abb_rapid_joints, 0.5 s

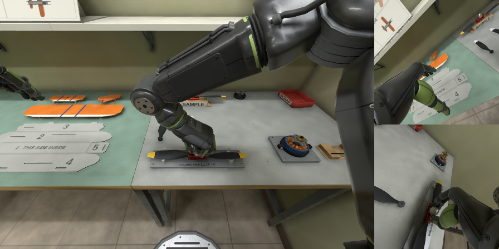R joints 134 -5 -120 99 131 -96 173, 351 -31 54, 0 0 -100, -7 -100 0, 18, tips 15 29 124, 23 63 125, 6 63 125, -10 43 55, -22 42 50. L joints 119 84 -66 119 97 -105 36, 334 369 219, 0 0 -100, -100 0 0, 96, tips 15 12 123, 21 -106 124, 4 -106 125, -13 -107 122, -28 -104 102. Torso joints 269. Base. Head 0 43. Camera 103 2 393, 73 0 -68, 0 -100 0
T_ROB_R: MoveAbsJ [133.9,-4.6,-120.5,98.8,131.3,-95.6,172.6], vmax, fine, tool0;
T_ROB_R: g_MoveTo 18.5;
T_ROB_R: Set_thumb [14.7,29.1,123.8];
T_ROB_R: Set_index [23.3,62.7,125.2];
T_ROB_R: Set_middle [5.6,62.6,124.8];
T_ROB_R: Set_ring [-10.0,43.1,55.4];
T_ROB_R: Set_little [-21.8,42.2,50.5];
T_ROB_L: MoveAbsJ [119.3,83.6,-66.2,119.0,97.2,-104.6,36.1], vmax, fine, tool0;
T_ROB_L: g_MoveTo 96.0;
T_ROB_L: Set_thumb [15.1,12.0,123.1];
T_ROB_L: Set_index [21.1,-105.7,124.2];
T_ROB_L: Set_middle [4.0,-106.2,125.3];
T_ROB_L: Set_ring [-12.5,-106.9,121.5];
T_ROB_L: Set_little [-28.1,-104.4,102.2];
Set_torso [268.8];
Set_base [0.0,0.0,0.0];
Set_head [-0.1,43.0];

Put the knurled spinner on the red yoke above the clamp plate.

T_ROB_R: MoveAbsJ [133.8,-4.4,-120.3,99.1,131.1,-95.5,172.3], vmax, fine, tool0;
T_ROB_R: g_MoveTo 32.0;
T_ROB_R: Set_thumb [14.6,21.1,124.0];
T_ROB_R: Set_index [23.6,71.2,125.7];
T_ROB_R: Set_middle [5.6,70.8,125.2];
T_ROB_R: Set_ring [-10.0,42.1,56.4];
T_ROB_R: Set_little [-21.3,41.8,51.3];
Set_base [-0.2,0.0,0.0];
Set_head [-0.2,43.0];
